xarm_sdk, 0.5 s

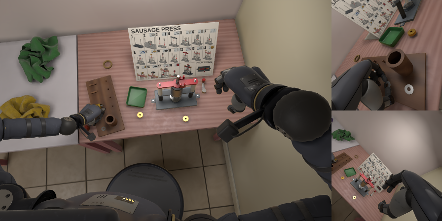R 401 -240 1351, 0 0 -100, 88 48 0, 33, tips 15 23 125, 24 71 125, 6 71 125, -10 41 66, -22 39 59. L 420 235 781, 0 0 -100, -91 42 0, 6, tips 18 -31 107, 18 -60 108, 6 -44 66, -10 -40 58, -21 -40 53. Base. Camera 208 -124 1869, 26 4 -96, 15 -99 0
right.set_servo_cartesian([401.1, -239.7, 1351.4, -179.9, 0.0, 118.7])
right.set_gripper_position(290)
right.move_thumb(14.9, 23.1, 124.6)
right.move_index(24.0, 70.8, 125.3)
right.move_middle(6.1, 70.8, 125.4)
right.move_ring(-9.8, 40.5, 65.7)
right.move_little(-21.5, 39.0, 59.3)
left.set_servo_cartesian([420.4, 235.2, 781.1, 179.8, 0.0, -114.6])
left.set_gripper_position(54)
left.move_thumb(17.9, -30.9, 106.9)
left.move_index(18.0, -60.4, 108.2)
left.move_middle(6.5, -43.7, 65.5)
left.move_ring(-9.6, -40.4, 58.1)
left.move_little(-21.4, -40.2, 52.8)
base.move(0.0, 0.0, 0.0)

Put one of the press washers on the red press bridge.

right.set_servo_cartesian([401.0, -240.1, 1351.4, -179.9, -0.2, 118.7])
right.move_thumb(15.0, 22.4, 124.6)
right.move_index(24.2, 71.7, 125.4)
right.move_middle(6.0, 71.1, 125.4)
right.move_ring(-9.9, 40.5, 65.5)
right.move_little(-21.3, 39.0, 59.4)
left.set_servo_cartesian([463.5, 187.8, 876.5, 179.8, 0.0, -114.7])
left.set_gripper_position(0)
left.move_thumb(18.2, -35.7, 103.3)
left.move_index(19.2, -53.2, 104.7)
left.move_middle(6.5, -44.7, 63.1)
left.move_ring(-10.1, -41.2, 56.9)
left.move_little(-21.5, -41.8, 51.2)
